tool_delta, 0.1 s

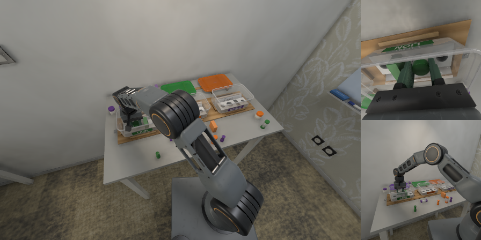R -240 581 431, 0 100 0, -95 0 -30, 35. Base. Head -2 52. Camera 642, 0 79 61, 100 0 0

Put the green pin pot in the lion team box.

R500500501500500500508 B500500500 E499500
